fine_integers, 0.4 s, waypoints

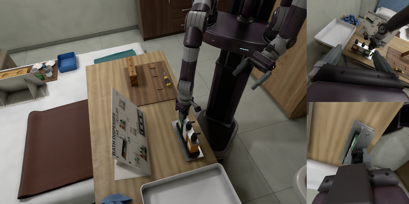R 489 -77 158, 0 1 -100, -99 13 0, 31. L 371 139 424, 75 -37 -55, -44 -90 0, 94. Base. Camera 1105 194 1062, -52 -39 -76, -54 84 -7
48905,-7729,15754,-20697,23512,166,3098,37063,13934,42401,25227,-5794,13637,9400,0,0,0

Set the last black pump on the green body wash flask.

48848,-7761,15764,-9492,29893,145,2105,37069,13936,42399,25228,-5802,13650,9400,-13,-21,-3
